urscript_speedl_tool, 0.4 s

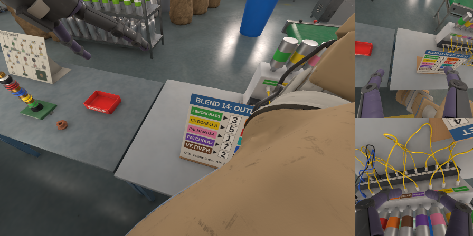R 575 315 322, 16 95 27, -85 0 52, 45, tips 0 -31 130, 0 30 131. L -134 147 288, 33 82 48, 94 -25 -22, 126, tips 0 75 146, 0 -74 147. Base. Head -45 52. Camera 648, 0 79 61, 100 0 0

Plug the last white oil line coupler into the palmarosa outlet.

speedl(in_tool([0.000, -0.003, -0.002, 0.01, 0.00, 0.03]), a=5) # right
rq_move(166) # right
set_thumb([0.000, 0.000, 0.000]) # right
set_index([0.000, 0.000, 0.000]) # right
speedl(in_tool([0.001, 0.000, 0.001, 0.00, 0.00, 0.00]), a=5) # left
rq_move(0) # left
set_thumb([0.000, 0.000, 0.000]) # left
set_index([0.000, 0.000, 0.000]) # left
set_base([0.000, 0.000, 0.000])
set_head([0.00, 0.00])
